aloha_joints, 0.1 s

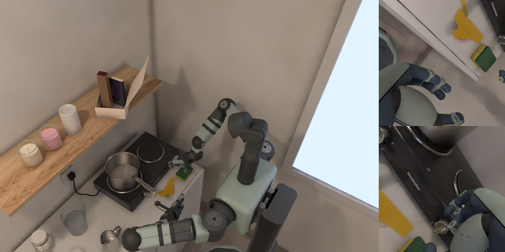R joints 102 33 47 117 36 41 -28, 470 -137 913, 0 -1 -100, 99 16 0, 30, tips 13 10 91, 13 69 91, 5 37 62, -8 34 55. L joints 93 47 30 128 -18 5 49, 335 27 966, 10 -99 8, -14 7 99, 29, tips 13 -18 105, 20 -60 105, 6 -60 105, -9 -34 55. Torso joints 831. Camera -160 812 2466, 36 -59 -73, -84 -55 4
[1.624, 0.814, 0.519, 2.241, -0.322, 0.092, 0.856, 0.36, 0.013, -0.018, 0.105, 0.020, -0.060, 0.105, 0.006, -0.060, 0.105, -0.009, -0.034, 0.055, 1.775, 0.574, 0.819, 2.042, 0.636, 0.709, -0.493, 0.37, 0.013, 0.010, 0.091, 0.013, 0.069, 0.091, 0.005, 0.037, 0.062, -0.008, 0.034, 0.055, 0.831]

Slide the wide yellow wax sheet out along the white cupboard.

[1.436, 0.730, 0.540, 2.147, -0.397, 0.175, 0.841, 0.37, 0.013, -0.018, 0.105, 0.020, -0.060, 0.105, 0.005, -0.060, 0.105, -0.009, -0.034, 0.055, 1.716, 0.542, 0.802, 1.980, 0.565, 0.721, -0.545, 0.37, 0.013, 0.010, 0.090, 0.013, 0.069, 0.091, 0.005, 0.037, 0.063, -0.008, 0.034, 0.056, 0.831]
